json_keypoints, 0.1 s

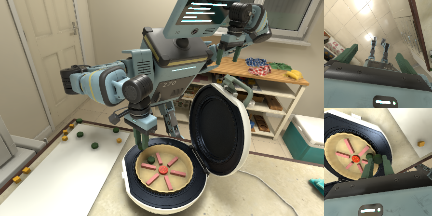R 486 -423 119, 9 3 -100, -96 -27 -9, 26. L 352 100 311, 0 0 -100, 0 -100 0, 110. Base. Camera 896 -635 571, -69 48 -55, 53 84 7
{"right": {"points": [475.3, -426.6, 238.9, 508.1, -417.1, 121.5, 463.7, -429.7, 117.3]}, "left": {"points": [351.5, 100.2, 430.9, 351.6, 35.3, 310.9, 351.7, 165.3, 310.9]}, "base": [0.0, 0.0, 0.000]}

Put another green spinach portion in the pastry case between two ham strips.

{"right": {"points": [525.2, -410.6, 238.7, 559.9, -401.1, 122.1, 516.7, -413.0, 117.0]}, "base": [0.0, -0.1, 0.000]}
